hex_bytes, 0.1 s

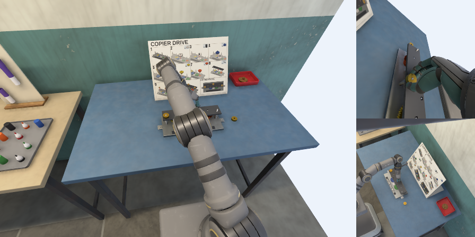R 58 499 542, 0 100 0, 94 0 -35, 20, tips 13 23 104, 21 56 106, 5 55 104. Base. Head -9 47. Camera 573, 0 73 69, 100 0 0

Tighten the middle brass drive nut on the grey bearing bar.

7FF7F97F980D7FB6B5BC48007DE80880681C80680080D800800800800800800
